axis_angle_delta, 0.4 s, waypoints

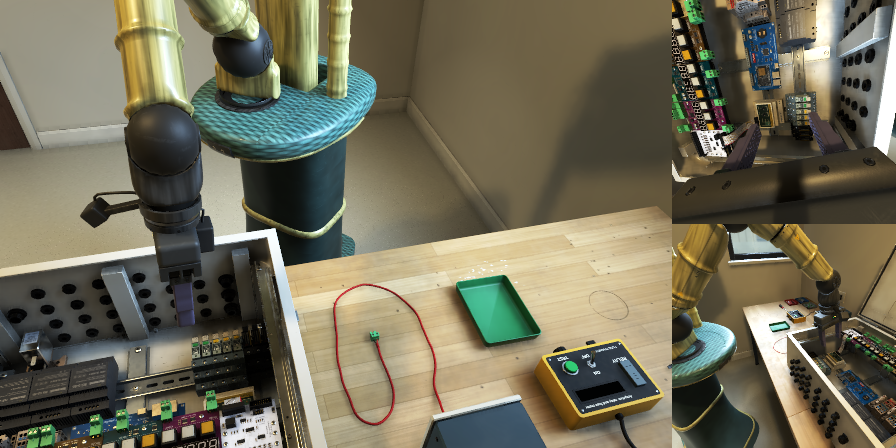R 543 271 231, 19 6 -98, -61 -78 -16, 67. Camera 797 639 746, -64 -36 -68, -51 86 3

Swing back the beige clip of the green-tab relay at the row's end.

position: 0.9 -0.4 -7.6; rotation: -0.04 0.78 -0.63 10.6
